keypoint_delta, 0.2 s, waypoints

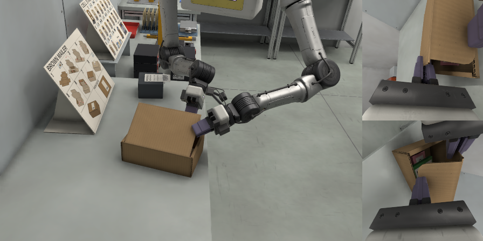R 61 645 1041, -23 71 -67, -22 -71 -67, 0. L 84 629 943, -88 38 -27, 19 82 54, 4. Base. Camera 762, 3 53 85, 100 -5 0

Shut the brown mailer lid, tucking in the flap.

R495510488503503503501497497 L504515509495483490497489498 B500500500
